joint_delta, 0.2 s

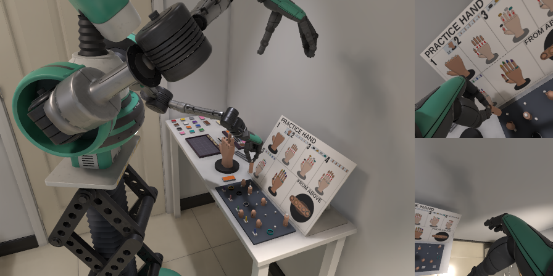R joints 123 16 -83 79 -96 95 -118, 492 14 630, 0 0 -100, 100 0 0, 96, tips 15 -12 123, 21 106 124, 4 106 125, -13 107 122, -28 104 102. L joints 11 45 -27 108 13 -73 60, 472 296 133, 0 0 -100, -91 -42 0, 0, tips 15 -37 124, 16 -55 125, 6 -45 63, -10 -42 56, -22 -42 51. Torso joints 376. Base. Camera 336 -772 792, -4 88 -47, 100 5 1

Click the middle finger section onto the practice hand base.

L486557557576567453483501t501493498i501507498m500500500r500500500l501501500 B500500500
